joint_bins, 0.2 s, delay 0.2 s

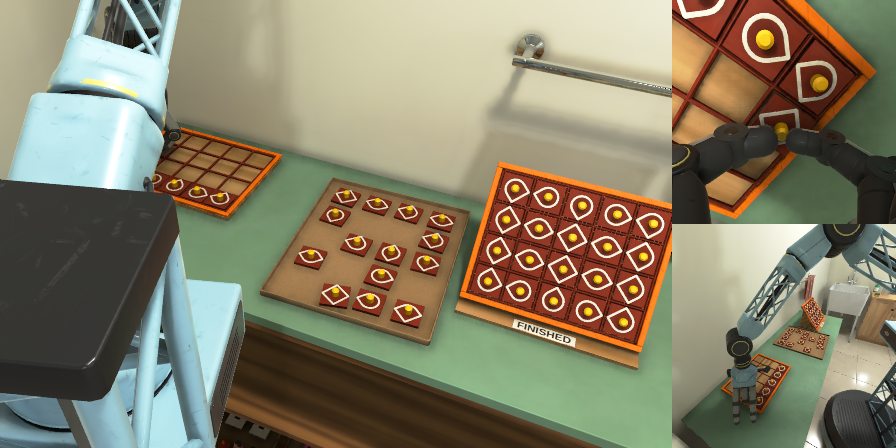R joints 0 59 25 86 -26 41 -73, 780 236 34, -2 8 -100, -29 95 8, 6, tips 0 -17 158, 30 110 168, 0 12 160, -30 111 168. Torso joints 539. Camera -283 -245 772, 76 4 -64, 9 -100 4

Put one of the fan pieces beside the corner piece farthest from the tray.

128 129 128 128 128 128 128 0 128 128 128 128 128 128 128 128 128 128 128 128 128
